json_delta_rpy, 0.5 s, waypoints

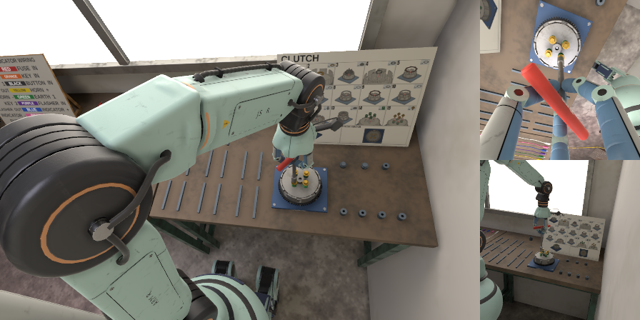R 331 -197 224, 0 0 -100, -98 20 0, 4, tips 0 -9 146, 10 6 146, -9 5 146. Base. Camera 21 -212 810, 45 23 -87, 15 -97 -18

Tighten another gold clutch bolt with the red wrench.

{"arm": {"position": {"x": -1.3, "y": 1.4, "z": -0.3}, "rotation": {"roll": 0.0, "pitch": 0.1, "yaw": 61.9}, "grip": 0.00, "thumb": {"thumb_x": 0.0, "thumb_y": 8.5, "thumb_z": -4.1}, "index": {"index_x": -13.6, "index_y": -6.5, "index_z": -7.9}, "middle": {"middle_x": 14.7, "middle_y": -8.3, "middle_z": -9.6}}, "base": {"forward": 0.0, "left": -0.1, "turn_left": 0.0}}
